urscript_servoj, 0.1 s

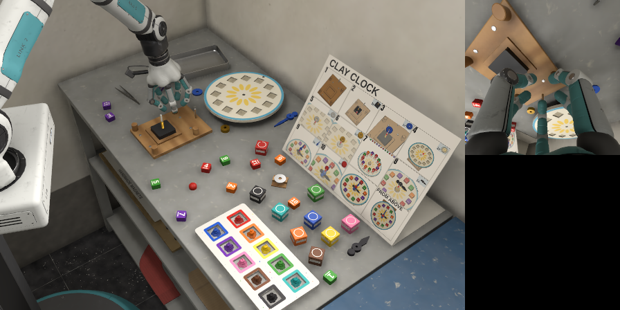R joints -51 49 92 -11 37 37, 459 438 850, 12 -4 -99, 92 38 10, 45, tips 0 -30 146, 29 -9 146, 18 25 146, -19 25 146, -29 -9 146. Torso joints 718. Base. Camera 419 -855 1838, 12 72 -69, 98 -19 -3
servoj([-0.8819, 0.8518, 1.6002, -0.1988, 0.6519, 0.6516])
rq_move(182)
set_thumb([0.000, -0.030, 0.146])
set_index([0.029, -0.009, 0.146])
set_middle([0.018, 0.025, 0.146])
set_ring([-0.019, 0.025, 0.146])
set_little([-0.029, -0.009, 0.146])
set_torso([0.718])
set_base([0.000, 0.000, 0.0000])

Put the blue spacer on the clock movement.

servoj([-0.9343, 0.9556, 1.4070, -0.3420, 0.7201, 0.8174])
rq_move(192)
set_thumb([0.000, -0.027, 0.145])
set_index([0.024, -0.007, 0.144])
set_middle([0.015, 0.021, 0.144])
set_ring([-0.015, 0.021, 0.144])
set_little([-0.023, -0.007, 0.144])
set_base([0.000, 0.000, -0.0001])
